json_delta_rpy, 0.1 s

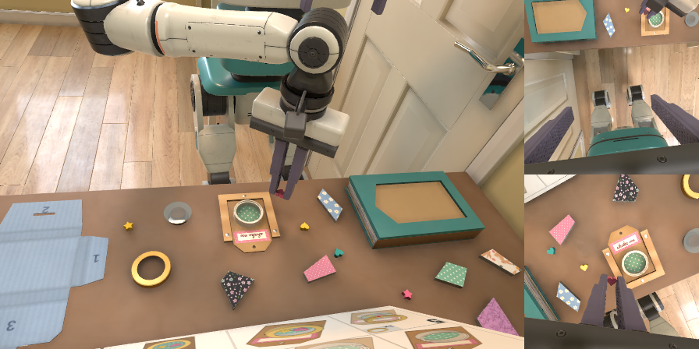R 519 -115 81, 1 0 -100, -63 -78 -1, 15. L 319 20 310, 0 0 -100, 0 -100 0, 128. Camera 869 -305 509, -64 28 -71, 26 96 13

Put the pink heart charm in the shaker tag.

{"right": {"position": {"x": -6.1, "y": -10.4, "z": -0.5}, "rotation": {"roll": 0.3, "pitch": 0.3, "yaw": 8.5}, "grip": 0.10}}
